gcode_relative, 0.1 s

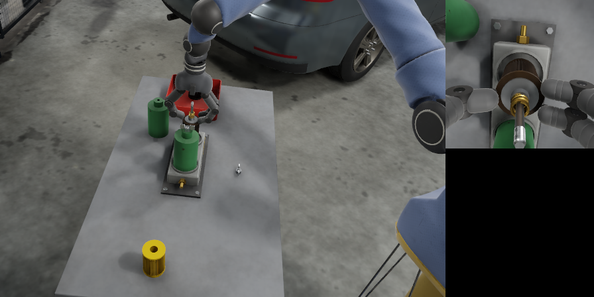R 525 -738 135, 0 -1 -100, -90 43 0, 41, tips 0 -33 159, 15 30 160, -15 31 160. Base. Camera 926 240 928, -36 -67 -65, -91 39 10

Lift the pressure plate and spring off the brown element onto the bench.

G91 G1 X0.4 Y-0.4 Z-2.0 A0.0 B0.0 C0.0 S40.2
M100 (thumb) 0.0 2.0 -0.1
